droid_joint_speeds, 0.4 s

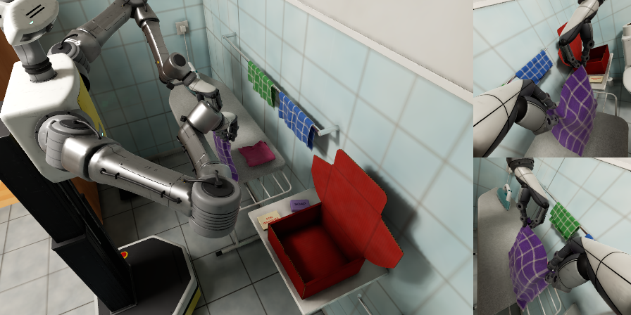R joints 63 64 -77 139 34 -56 63, 534 -84 287, 8 7 -99, 76 65 11, 0, tips 18 48 132, 25 59 135, 7 58 135, -11 54 131. L joints 95 65 -121 133 9 -34 101, 540 95 276, 6 -14 -99, -77 62 -14, 0, tips 18 -49 132, 25 -62 136, 6 -58 134, -11 -55 132. Torso joints 897. Base. Camera 283 -881 999, 24 67 -70, 92 -39 -6

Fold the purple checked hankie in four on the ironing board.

[-0.03, 0.02, -0.01, 0.01, -0.01, 0.04, -0.04, 1.00, 0.000, 0.000, 0.000, 0.000, 0.000, 0.000, 0.000, 0.000, 0.000, 0.000, 0.000, 0.000, 0.16, -0.02, -0.12, 0.09, 0.08, -0.07, -0.14, 1.00, 0.000, 0.000, 0.000, 0.000, 0.000, 0.000, 0.000, 0.000, 0.000, 0.000, 0.000, 0.000, 0.000, 0.000, 0.000, 0.000]
